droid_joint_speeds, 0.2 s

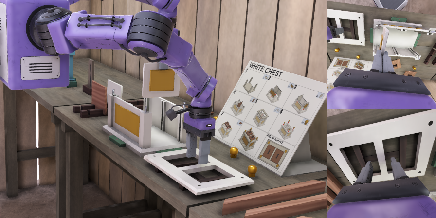R joints 110 65 42 107 -71 -69 55, 454 -348 881, 0 0 -100, -3 100 0, 52. L joints 112 1 77 77 -33 -102 101, 465 -88 1103, -2 1 -100, 5 100 1, 7. Torso joints 820. Base. Camera -353 -1617 1417, 46 85 -26, 88 -47 5

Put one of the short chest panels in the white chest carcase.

[0.00, -0.01, 0.00, 0.00, 0.00, 0.00, 0.01, 0.44, -0.03, -0.16, -0.06, -0.18, 0.00, 0.09, 0.09, 1.00, 0.000, 0.000, 0.000, 0.00]
